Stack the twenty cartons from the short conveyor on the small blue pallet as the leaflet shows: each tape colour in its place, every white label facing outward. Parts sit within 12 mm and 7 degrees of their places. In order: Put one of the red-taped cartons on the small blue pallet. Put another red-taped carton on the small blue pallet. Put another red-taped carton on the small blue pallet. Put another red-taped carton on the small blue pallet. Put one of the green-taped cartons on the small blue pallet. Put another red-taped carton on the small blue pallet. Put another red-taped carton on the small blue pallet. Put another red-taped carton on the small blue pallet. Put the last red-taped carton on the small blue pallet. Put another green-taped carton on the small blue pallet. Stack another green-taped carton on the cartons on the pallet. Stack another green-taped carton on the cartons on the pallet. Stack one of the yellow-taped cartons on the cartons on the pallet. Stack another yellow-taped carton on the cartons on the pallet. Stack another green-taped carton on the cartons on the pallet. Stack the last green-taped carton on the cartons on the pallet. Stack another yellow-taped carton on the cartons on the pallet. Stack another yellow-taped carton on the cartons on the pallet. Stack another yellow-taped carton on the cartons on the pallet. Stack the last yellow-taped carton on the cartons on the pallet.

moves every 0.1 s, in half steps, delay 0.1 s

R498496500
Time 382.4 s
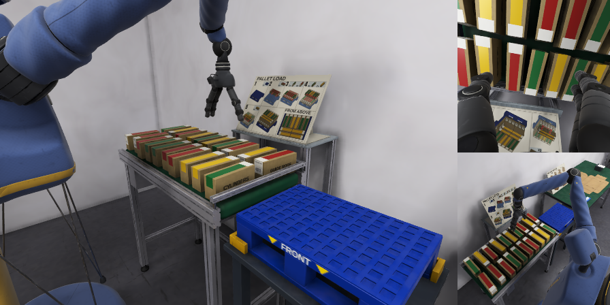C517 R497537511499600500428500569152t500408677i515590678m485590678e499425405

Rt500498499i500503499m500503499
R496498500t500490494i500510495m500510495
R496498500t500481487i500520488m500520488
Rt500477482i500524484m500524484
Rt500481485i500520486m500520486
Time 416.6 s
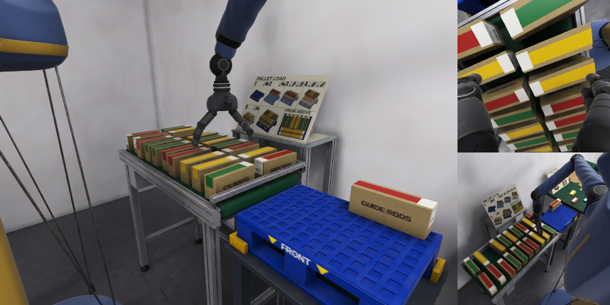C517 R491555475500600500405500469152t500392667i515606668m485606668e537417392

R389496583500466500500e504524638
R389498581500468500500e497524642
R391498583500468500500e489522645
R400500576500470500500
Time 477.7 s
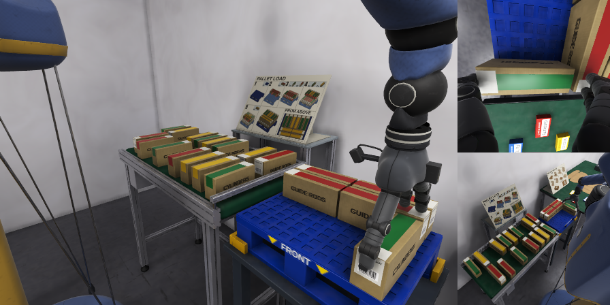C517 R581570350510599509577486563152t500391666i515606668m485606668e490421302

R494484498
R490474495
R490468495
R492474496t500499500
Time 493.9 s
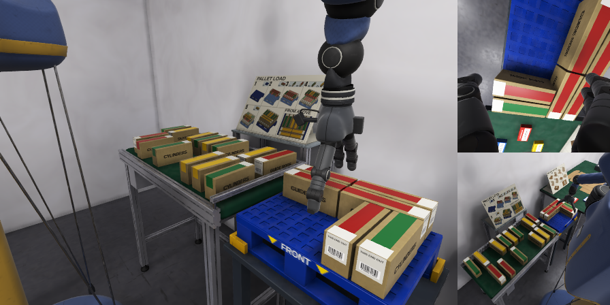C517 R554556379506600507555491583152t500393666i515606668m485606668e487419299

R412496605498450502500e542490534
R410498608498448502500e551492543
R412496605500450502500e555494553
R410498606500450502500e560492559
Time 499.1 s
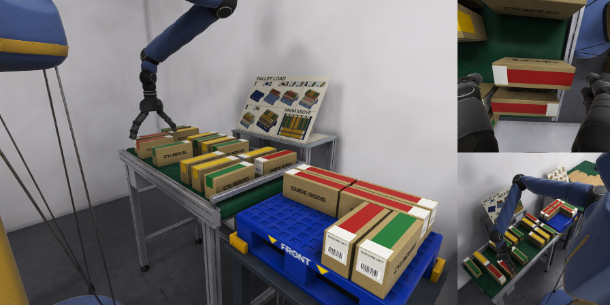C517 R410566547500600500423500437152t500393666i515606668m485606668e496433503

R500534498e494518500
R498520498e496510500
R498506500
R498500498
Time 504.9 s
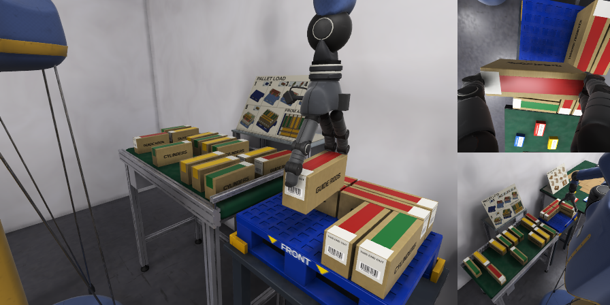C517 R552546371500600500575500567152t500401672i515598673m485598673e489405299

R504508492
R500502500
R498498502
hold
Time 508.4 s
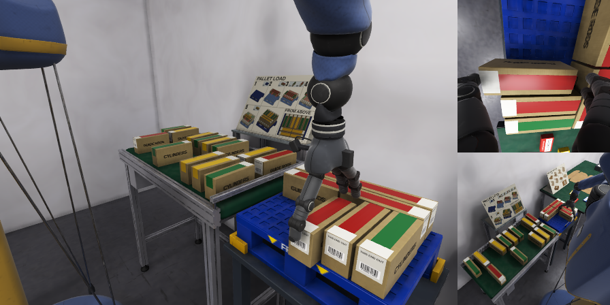C517 R556570369510599508577487563152t500391666i515606668m485606668e491412302

R528498524e521516521
R523498523t500502501e523514523
R517496517
R504492506t500503502
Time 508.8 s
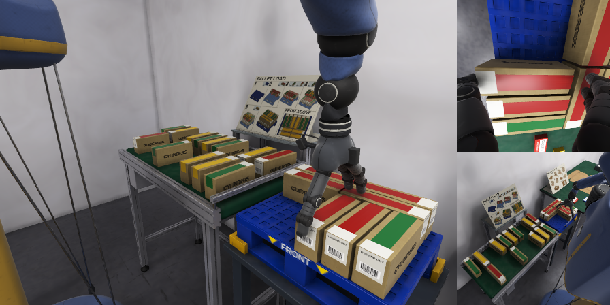C517 R561570373510599509577487562152t500391665i515606668m485606668e494413305

R496484498
R490474495t500503502
R488466495
R492472496t500500499
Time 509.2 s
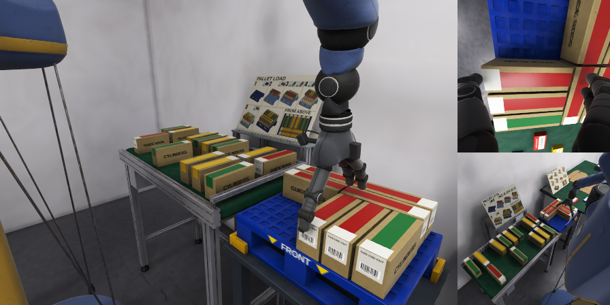C517 R560565372511599509577486562152t500394667i515606668m485606668e492411302

R496486498t500499499
hold
hold
hold
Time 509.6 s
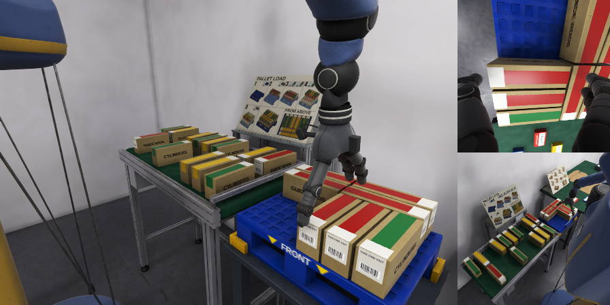C517 R560564372511599509577486562152t500393667i515606668m485606668e491411302

hold
R498496502
hold
R498496502
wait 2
R498490502
R496482504498500502500
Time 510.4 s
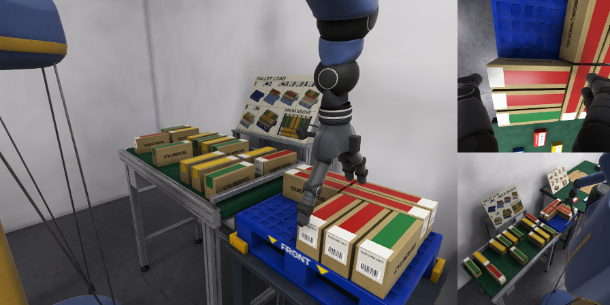C517 R560564372511599509577486562152t500393666i515606668m485606668e491411301

R495476514
R496472532496500504500e519504517
R491470557496502504500
R491470581496502504500
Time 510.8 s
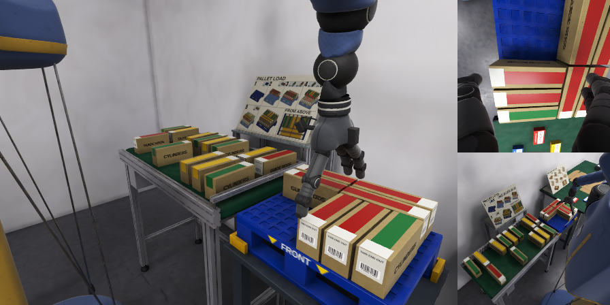C517 R559559376509599507577489562152t500393666i515606668m485606668e493410303

R486478605496500504500
R483486621496500504500e575504580
R482492633496502504500e582506593
R482496637496502504500e582506601
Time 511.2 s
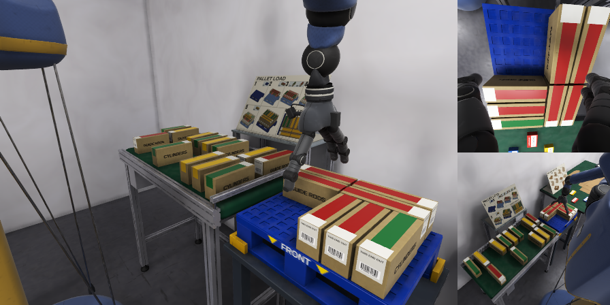C517 R556555399506600505578492562152t500393666i515606668m485606668e507410318

R480496637
R480494637498500504500
R478496634498502504500
R480496635498502504500
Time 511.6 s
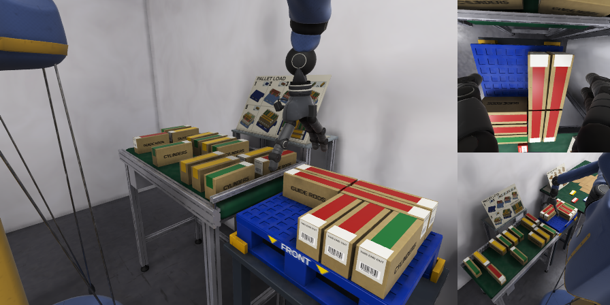C517 R552555428503600503579496561152t500393666i515606668m485606668e523409342

R480494635
R482496631498500502500
R481500613498500502500e544492628
R484502599498502502500e533490614
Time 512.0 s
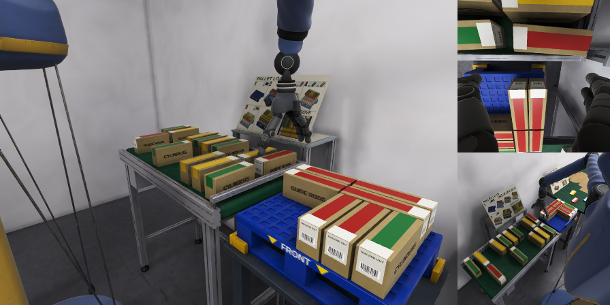C517 R548556456501600501580499560152t500393666i515606668m485606668e533408369

R488504575e521496587
R489508551500500502500e511510557
R493508524e504516526
R496506508e501516510
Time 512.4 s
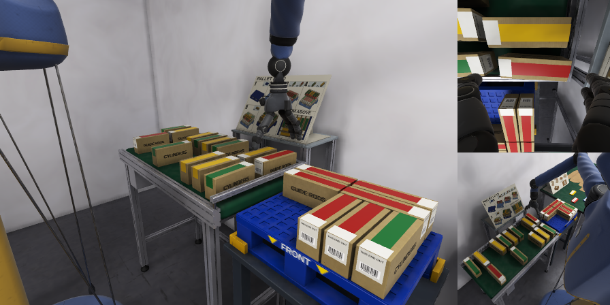C517 R546558470500600500580500560152t500393666i515606668m485606668e536409382

Re500510502
hold
hold
R498496500
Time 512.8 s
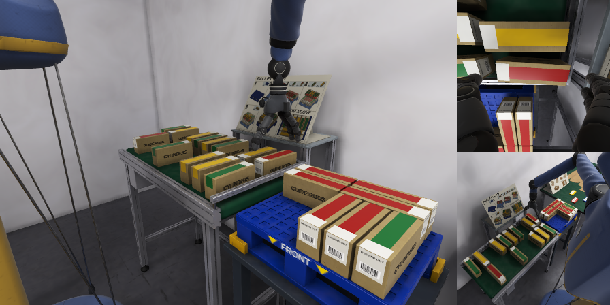C517 R546559471500600500580500560152t500393666i515606668m485606668e536410382

hold
hold
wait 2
R496496498
R496496496
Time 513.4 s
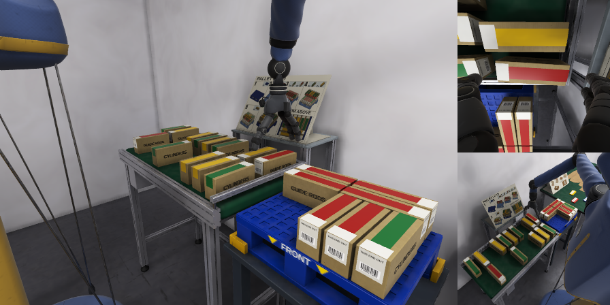C517 R546559471500600500580500560152t500393666i515606668m485606668e536410382

hold
hold
hold
R498504498
R496514496
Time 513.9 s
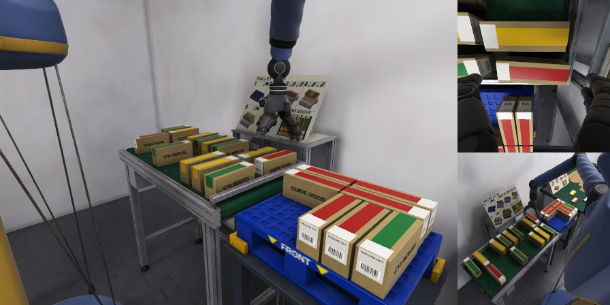C517 R546559470500600500580500560152t500393666i515606668m485606668e536410382

R496528496
R496540496
R496546498
R498544498
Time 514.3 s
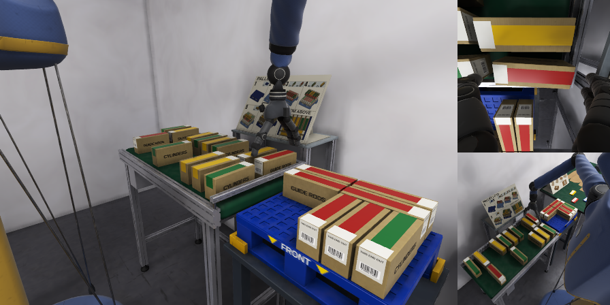C517 R545566470500600500580501560152t500393666i515606668m485606668e537412386

R498532498
R496520498
hold
hold
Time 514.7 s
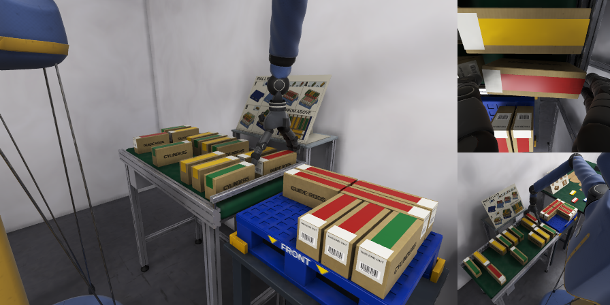C517 R545573470500600500580500560152t500393666i515606668m485606668e537414388

hold
R498498500t500507505i500492506m500492506
R498500500t500510507i500488508m500489508
Rt500510507i500488508m500488508
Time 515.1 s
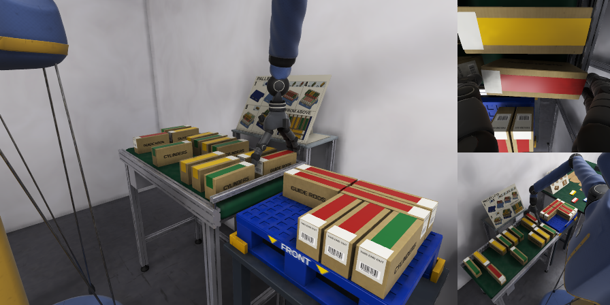C517 R545573470500600500580500560152t500396669i515603670m485603670e537414388

Rt500510506i500499500m500499500
Rt500509504i500491504m500491504
Rt500521508i500481507m500481507
Rt500531510i500470510m500471510
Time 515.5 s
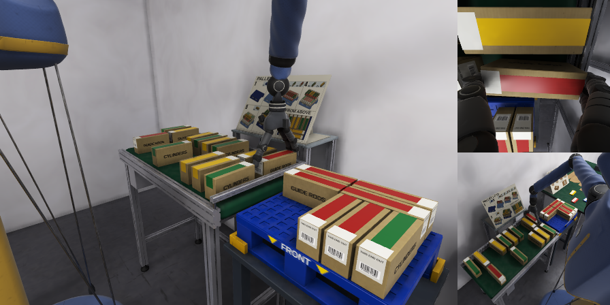C517 R545573470499600500580501560152t500400672i515601672m485601672e537414389

hold
Rt500530510
R496492498i500474509
R496482496
R498456498
R498428498
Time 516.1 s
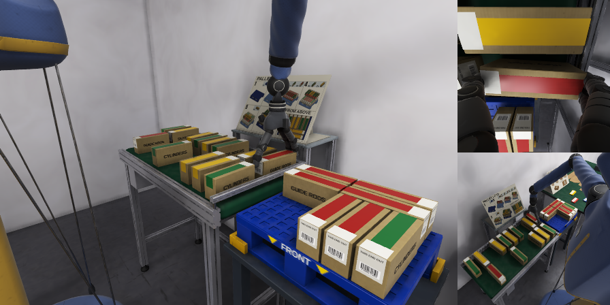C517 R546572470500600500580500560152t500401672i515597673m485598673e537413386

R496396498
R496382494
R495386480
R495406456498498500500
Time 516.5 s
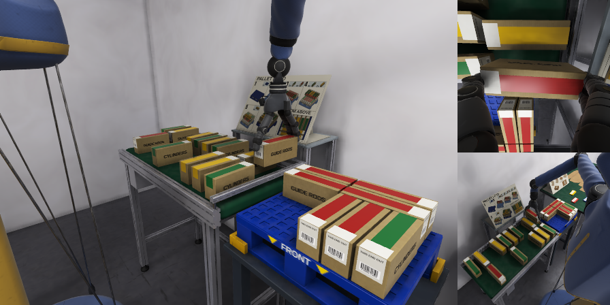C517 R546551469500600501580499560152t500401672i515597673m485598673e535409373

R496434426
R494460402
R493482378498498502500
R492494368e447502387
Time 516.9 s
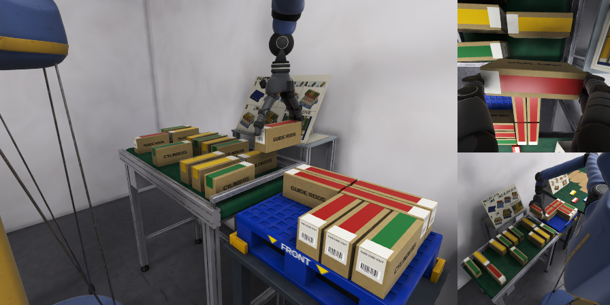C517 R545540452500600500580499561152t500401672i515597673m485598673e528407352

R492500362500498500500e441506385
R492500364500498500500e435508388
R492500362e432502394
R492500364500498500500e428498400
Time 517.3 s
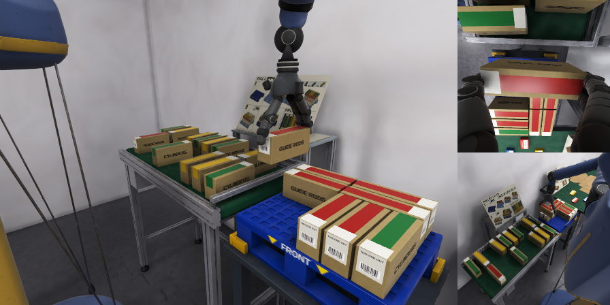C517 R545541423500600500578500562152t500401672i515597673m485598673e514408327

R494500362e424498406
R494502364498498500500e425494412
R493506380498498500500e436496432
R494510400
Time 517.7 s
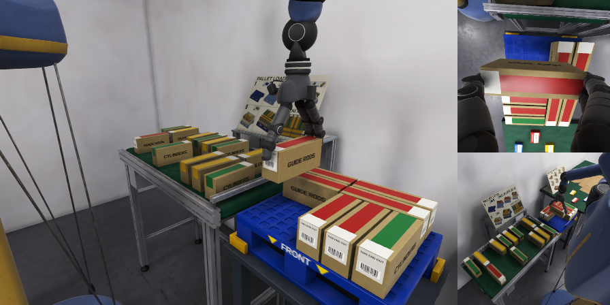C517 R544543395500600500577500564152t500401672i515597673m485598673e498407308

R496514428
R497516452
R499514478
R498508494
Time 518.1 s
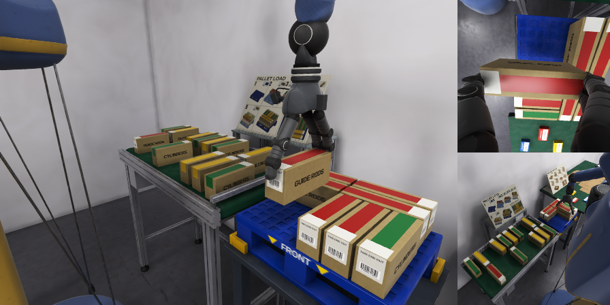C517 R544547381500600500577500564152t500401672i515597673m485598673e493405303

hold
R498496502
hold
R496494502500498500500
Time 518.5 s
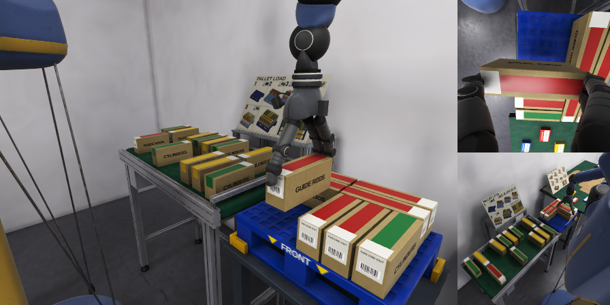C517 R544549380500600500577500564152t500401672i515597673m485598673e493405303

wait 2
R498494500
hold
R498494502
hold
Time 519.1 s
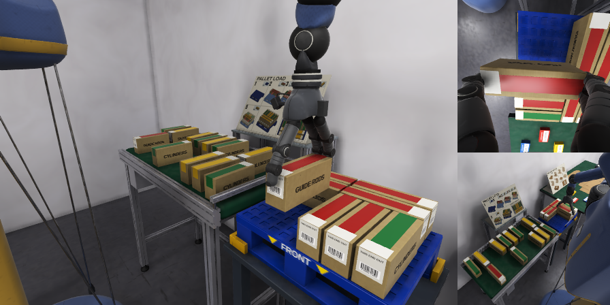C517 R543549381500600500577500564152t500401672i515597673m485598673e493405303

R498494502
hold
hold
R498502500e502510502
R498516500
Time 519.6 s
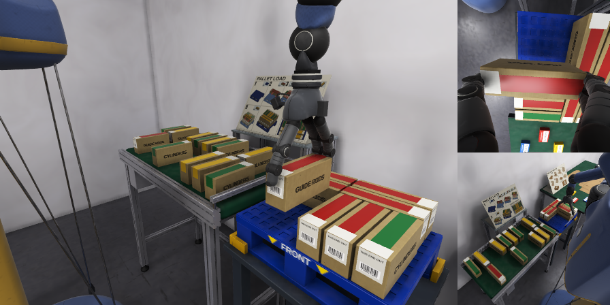C517 R544549381500600500577500564152t500401672i515597673m485598673e493406303

R500536500500502500500
R500554500
R502564498e526518525
R502564496
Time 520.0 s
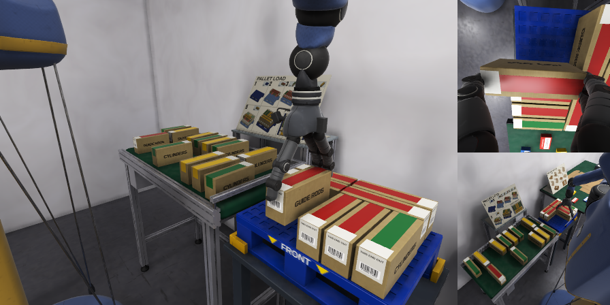C517 R544561381499600500577501564152t500401672i515597673m485598673e498409308

R502552494
R502538494
R500524494502502498500
R500514496
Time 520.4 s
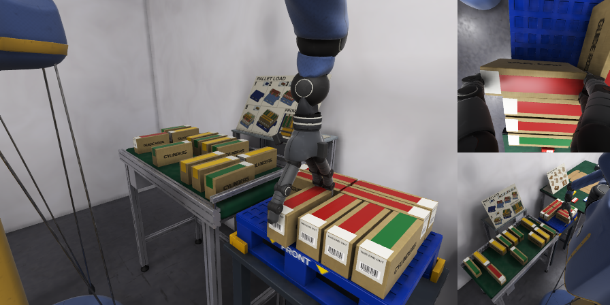C517 R545572380500600500577500563152t500401672i515597673m485598673e502410312

R500506498
R498500500
hold
hold
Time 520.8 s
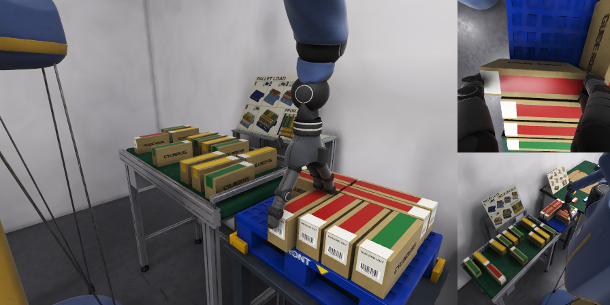C517 R545573379500600500578500563152t500401672i515597673m485597673e503410313

R498500500t500515506i500487505m500488505
R498498500t500500501i500500501m500500501
Rt500499499i500502499m500502499
Rt500498498i500503498m500502498
R496496500t500498497i500503497m500503497
R498494500t500495496i500505496m500505496
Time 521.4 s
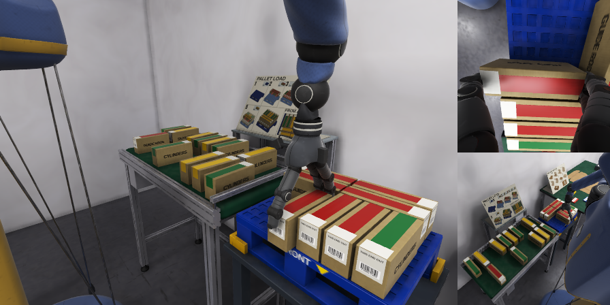C517 R545573379500600500578500563152t500398670i515601672m485600672e503410313

R498490500502500498500t500495497i500505496m500506496
R496490498504500494500i500503498m500504498e481506479
R496486498509500487500i500502499
R498484500511500485500
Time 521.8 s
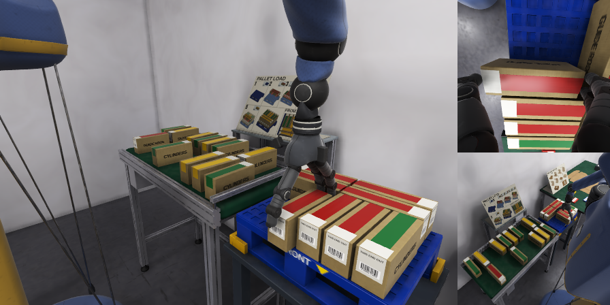C517 R545572379503600502578496563152t500393666i515605668m485606668e498411308

R504486506509500487500
R515490515508500492500
R523494523
R528496524t500501501
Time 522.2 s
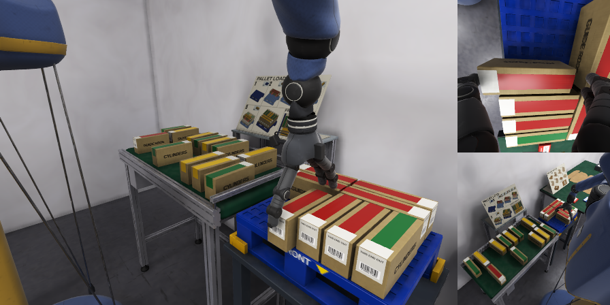C517 R547570381511599509577486563152t500391665i515606668m485606668e495411305

R525498523
R517496517
R502492506t500503502
R494484498e494504494
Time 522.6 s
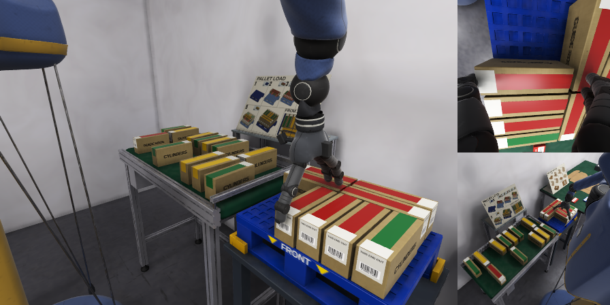C517 R552570385510599509577486562152t500391665i515606668m485606668e498411308

R490474493t500503502e485504487
R490468493t500500501
R492474494t500499500
R496484498t500499499
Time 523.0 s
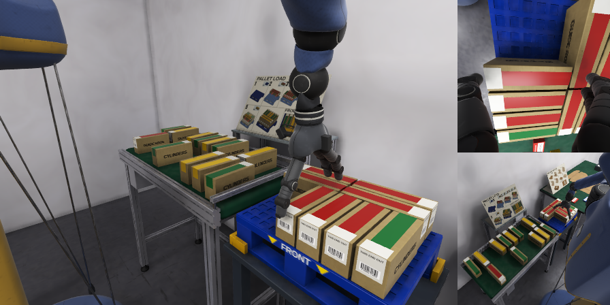C517 R551565384511599509577486562152t500393668i515606668m485606668e494411304

hold
hold
hold
hold
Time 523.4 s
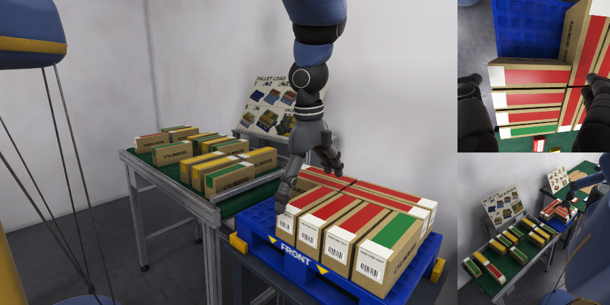C517 R550564384511599509577486562152t500393667i515606668m485606668e494410304

R498488502t500502502i500498502m500498502
R496478504498498502500t500503502i500498501m500497502
R487468515496492504500t500502501i500498501m500498501
R474466530496486504500i500499501
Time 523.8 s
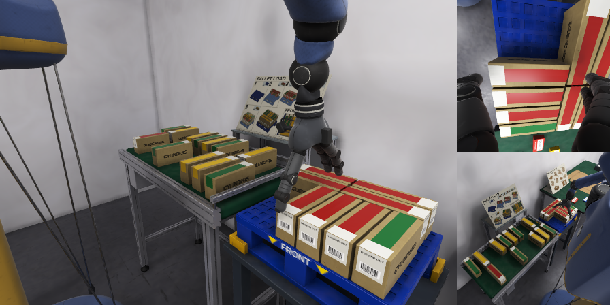C517 R550561384510599508576487563152t500395668i515605669m485604670e494409304

R457468555496476502500e521496521
R440476576496464502500e532498530
R424484595496454502500e547498547
R416494603496450502500e558498559
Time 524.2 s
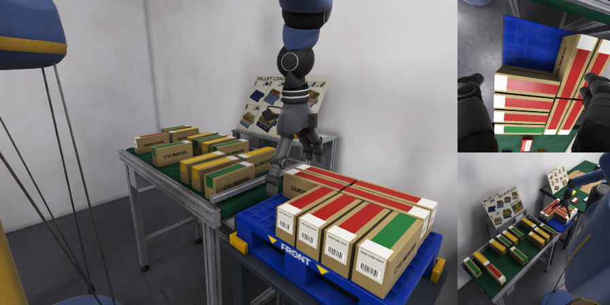C517 R540555397506599508561490578152t500395668i515604670m485604670e499408309

R414498607498448502500e562500568
R414498607498450502500e565504576
R412498607498448502500
R412494607498448502500
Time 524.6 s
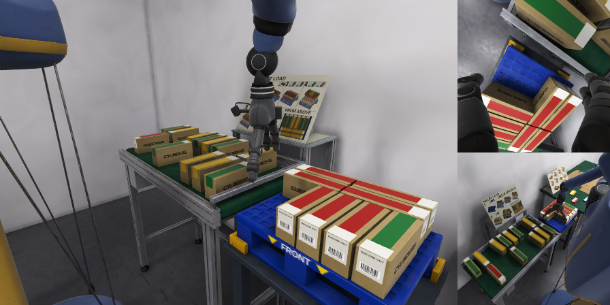C517 R522555419503600507528492596152t500395668i515604670m485604670e513408326

R412496607498448502500
R412496609500448500500
R412496607500448500500
R412496605498450500500
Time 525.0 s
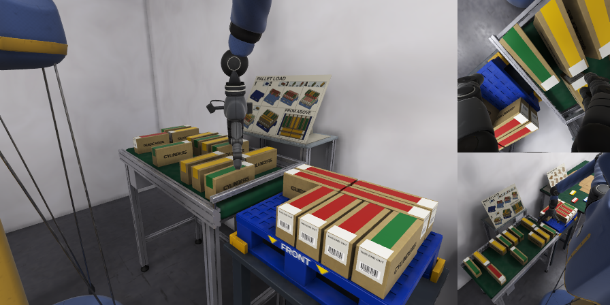C517 R503555441500600507490493599152t500395668i515604670m485604670e528409352

R414496601498452500500e553508647
R418498597498452500500e545504648
R420496597500452500500e533502652
R418496597500452500500
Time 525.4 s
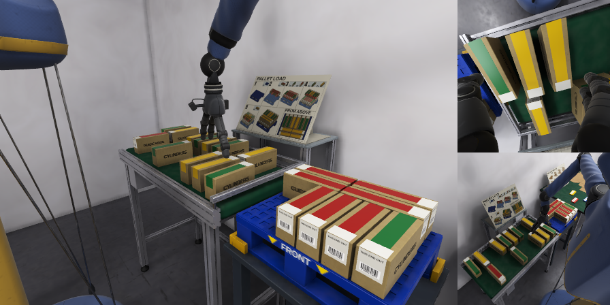C517 R486555463498600505456495589152t500395668i515604670m485604669e537410386

R422494595498454500500
R420496595498454500500
R420496597500454500500e492534635
R416498599500452500500e485560617
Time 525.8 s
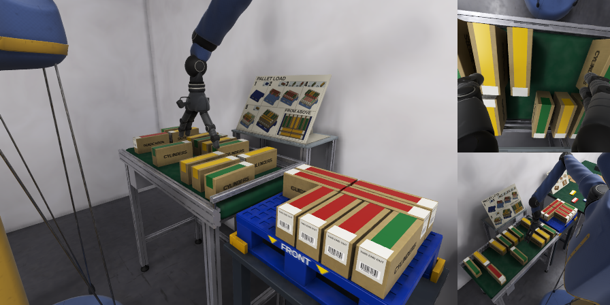C517 R469555483497600503428496569152t500395668i515604670m485604669e538414420

R416498599500450500500e475558622
R414498603500450498500
R412496607500450498500
R408496610500448498500
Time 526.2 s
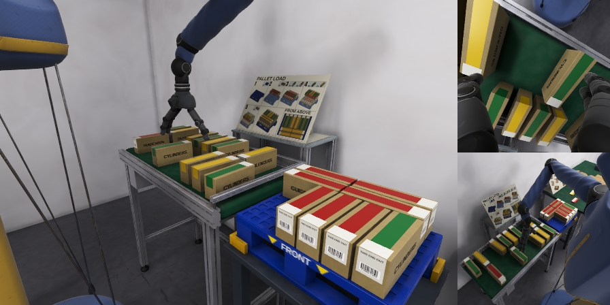C517 R451555505497600501408497539152t500395668i515604670m485604669e530423450

R410496606500448498500e443504644
R412496603500450498500e436502636
R414496603500450498500e431502626
R412496603502448498500e425500621
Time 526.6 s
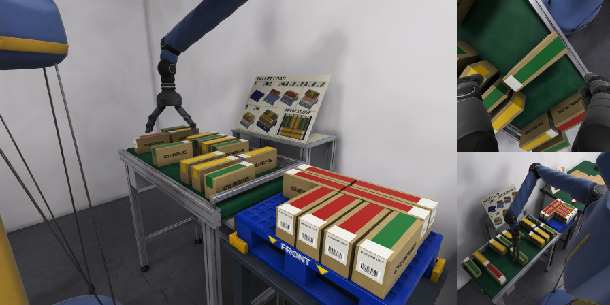C517 R433555527498600499400498502152t500395668i515604670m485604669e516424480

R410496608502448498500e419496617
R412496607502450498500e414496609
R414496603502450498500e412498599
R416498597502452498500e413498589
